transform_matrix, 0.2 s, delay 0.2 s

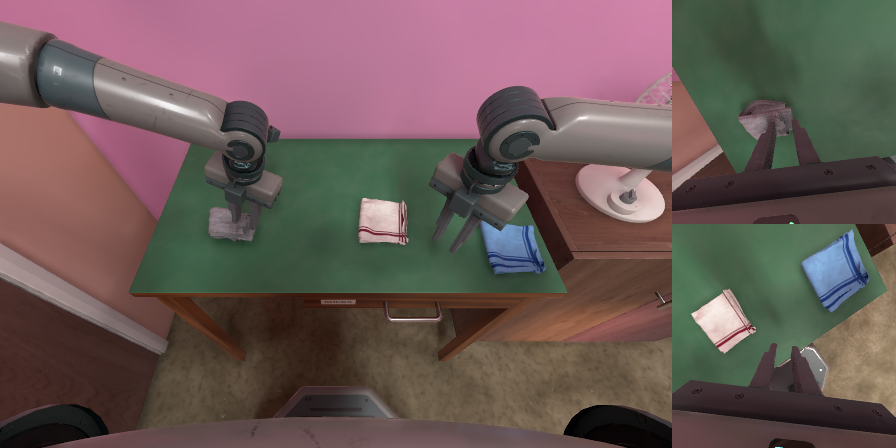R 441 -214 220, 0 0 -100, -71 -70 0, 27. L 527 202 166, 8 24 -97, -29 -92 -25, 30. Base. Head 0 54. Camera 128 0 710, 58 0 -82, 0 -100 0
right matrix: 0.703 -0.711 0.000 0.441 -0.711 -0.703 0.004 -0.214 -0.003 -0.003 -1.000 0.220; gripper: 0.027
left matrix: 0.954 -0.291 0.077 0.527 -0.301 -0.923 0.238 0.202 0.002 -0.250 -0.968 0.166; gripper: 0.030
base: 0.000 0.000 0.000
head: 0.001 0.949

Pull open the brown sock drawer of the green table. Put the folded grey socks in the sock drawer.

right matrix: 0.703 -0.711 0.000 0.441 -0.711 -0.703 0.005 -0.214 -0.003 -0.003 -1.000 0.220
left matrix: 0.953 -0.300 0.045 0.522 -0.304 -0.943 0.136 0.186 0.001 -0.143 -0.990 0.208
